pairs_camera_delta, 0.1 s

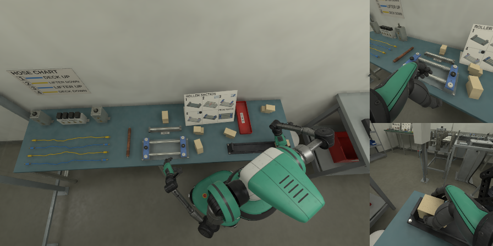R 784 162 1498, 53 30 79, 10 90 -41, 44, tips 15 18 124, 21 77 125, 4 77 125, -13 77 122, -28 76 109. L -65 283 1319, 42 -7 90, 72 64 -29, 76, tips 15 -1 125, 21 -92 126, 4 -93 125, -12 -93 122, -28 -94 107. Base. Camera 1511, 1 -41 -91

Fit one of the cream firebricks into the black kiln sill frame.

R: position x=+1 y=-1 z=+5 rotation rx=+0.0 ry=+0.2 rz=+0.5 grip=-15 thumb thumb_x=+1 thumb_y=+31 thumb_z=-9 index index_x=+1 index_y=-17 index_z=-3 middle middle_x=+1 middle_y=-8 middle_z=-2 ring ring_x=+0 ring_y=-4 ring_z=-1 little little_x=+0 little_y=-2 little_z=+0 | L: position x=+0 y=+0 z=+0 grip=+1 thumb thumb_x=+0 thumb_y=+0 thumb_z=+0 index index_x=+0 index_y=+0 index_z=+0 middle middle_x=+0 middle_y=+0 middle_z=+0 ring ring_x=+0 ring_y=+0 ring_z=+0 little little_x=+0 little_y=+0 little_z=+0 | base forward=+0 left=+0 turn_left=+0.0
